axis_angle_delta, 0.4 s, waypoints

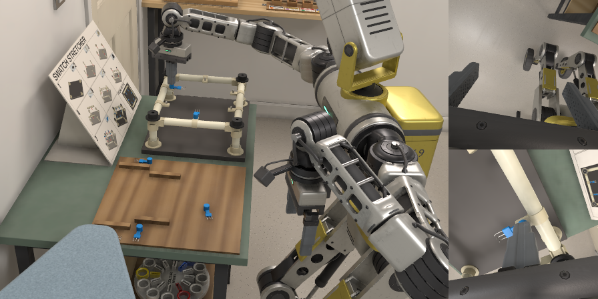R 446 -536 130, 0 0 -100, 90 -44 0, 0. L 239 296 223, 0 0 -100, 0 -100 0, 110. Base. Camera 508 1121 920, -12 -84 -53, -99 11 5

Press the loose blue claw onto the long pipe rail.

right position: 0.0 0.0 0.4; rotation: 0.42 0.91 -0.02 0.2
left position: 0.0 0.0 0.1
base: 0.0 0.0 0.0
